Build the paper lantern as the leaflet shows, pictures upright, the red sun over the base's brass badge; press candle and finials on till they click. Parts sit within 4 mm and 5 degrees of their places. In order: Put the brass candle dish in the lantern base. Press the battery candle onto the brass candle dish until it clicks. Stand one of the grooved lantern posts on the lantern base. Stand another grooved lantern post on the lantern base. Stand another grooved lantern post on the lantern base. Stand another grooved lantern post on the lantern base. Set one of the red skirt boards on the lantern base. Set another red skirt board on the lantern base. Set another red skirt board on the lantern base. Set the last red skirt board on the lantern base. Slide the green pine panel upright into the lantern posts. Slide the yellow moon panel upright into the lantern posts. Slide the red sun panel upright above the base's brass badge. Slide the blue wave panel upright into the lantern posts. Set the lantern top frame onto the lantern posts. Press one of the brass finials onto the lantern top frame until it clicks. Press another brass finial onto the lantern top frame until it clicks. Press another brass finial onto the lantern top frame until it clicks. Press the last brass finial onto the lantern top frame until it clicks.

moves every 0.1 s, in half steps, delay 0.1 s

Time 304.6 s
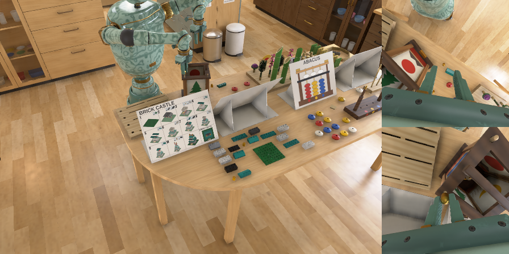C543 R484735616499600501557500582017e415670602 L508723690500600500567500574034e525668761

R498510501
R498510501
R498510501
R500510500
R500510500
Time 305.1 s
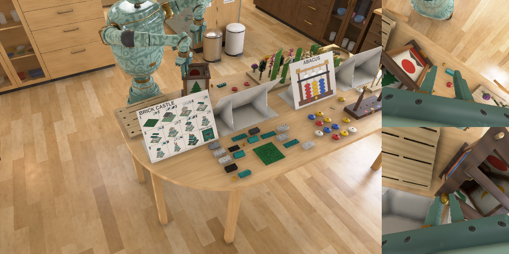C543 R484738616499600501557500582017e415671602 L508723690500600500567500574034e525668761

R500510500
R498510501
R498510501
R498514501
R498518501
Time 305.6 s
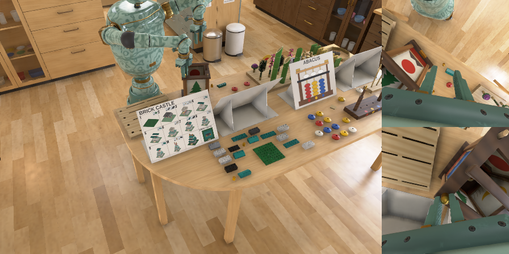C543 R484740616500600501557500582017e415672601 L508723691500600500567500574034e525668761

R498524501
R499498498
hold
hold
hold
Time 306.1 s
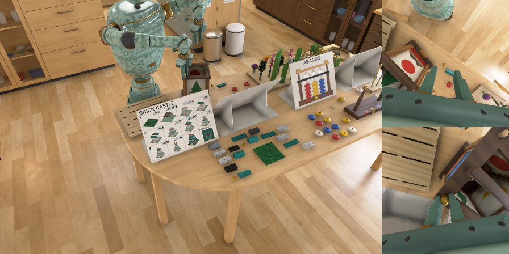C543 R485741615499600501557500582017e415673601 L508723690500600500567500574034e525668761

hold
hold
hold
R499498503500500500515
hold
R498498501
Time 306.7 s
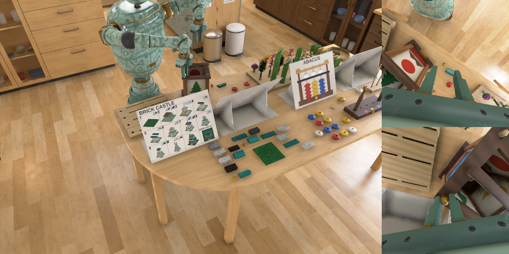C543 R484740616499600501557500582032e415672601 L508723690500600500567500574034e525668761

hold
hold
hold
R499476503 L525500488500498500504
R494454502 L554500472
R474444498500502500500 L575500459500498500500
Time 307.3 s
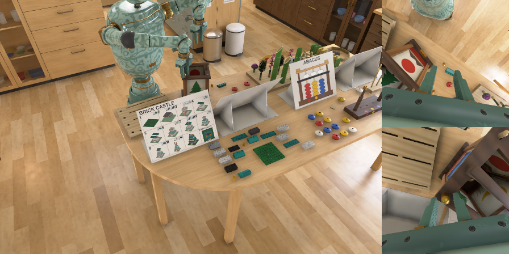C543 R484735616499600501557500582032e414670602 L514723688500600500567500575038e525669759

R446446494500504500500 L584504452500496500500
R418458493500506500500 L584524452499494498500
R400476490500508500500 L573548460499494498500
R392486490500508500500 L550574474
R390486491499508503500 L525594488497496499500
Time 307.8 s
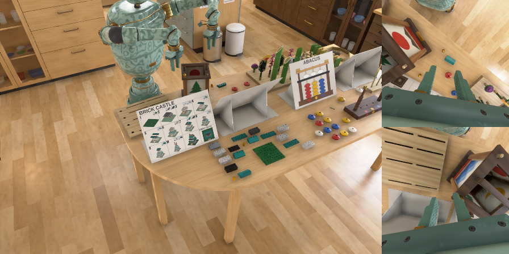C543 R465726614501600501561499579032e393661594 L532730677499600501564500577038e528676748

R391484493499508503500 L510604497497496497500
R395486493501508502500 L502606499499496498500
R414488494501506502500 L498606501499496498500
R439492494501504502500 L498606501497496499500
R470496497 L498608501497496499500
